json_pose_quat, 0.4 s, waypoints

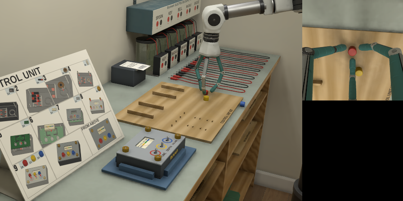R 478 -377 29, 0 0 -100, -89 45 0, 33, tips 0 -23 199, 20 11 199, -20 11 199. Base. Camera 45 1179 616, 37 -85 -37, -91 -41 5
{"arm": {"position": [0.478, -0.377, 0.029], "rotation": [0.002, 0.526, -0.850, -0.001], "gripper": 0.033, "thumb": [0.000, -0.023, 0.199], "index": [0.020, 0.011, 0.199], "middle": [-0.020, 0.011, 0.199]}, "base": [0.000, 0.000, 0.000]}

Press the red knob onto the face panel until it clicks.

{"arm": {"position": [0.479, -0.377, 0.024], "rotation": [0.000, 0.526, -0.850, 0.003], "gripper": 0.025, "thumb": [0.000, -0.018, 0.199], "index": [0.016, 0.009, 0.199], "middle": [-0.016, 0.009, 0.199]}}
